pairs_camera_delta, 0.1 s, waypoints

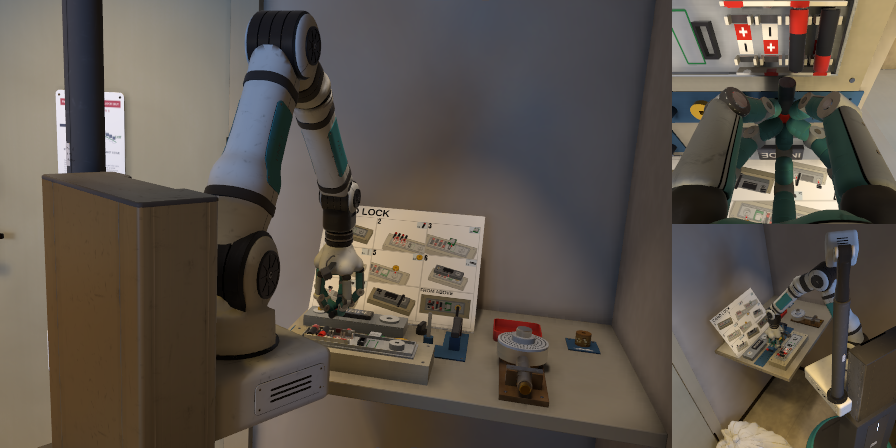R 4 182 1371, -2 95 31, -36 -29 89, 9, tips 0 -18 144, 17 -2 144, 7 7 141, -6 8 141, -8 -4 139. Base. Camera 528, 5 -98 -19

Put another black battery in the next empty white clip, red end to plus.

position x=+2 y=+15 z=-41 rotation rx=+0.0 ry=+0.0 rz=+0.0 grip=-9 thumb thumb_x=+0 thumb_y=+8 thumb_z=-4 index index_x=-14 index_y=+1 index_z=-8 middle middle_x=-5 middle_y=-3 middle_z=-2 ring ring_x=+3 ring_y=-5 ring_z=-3 little little_x=+2 little_y=+3 little_z=-2 | base forward=+1 left=-1 turn_left=+0.0
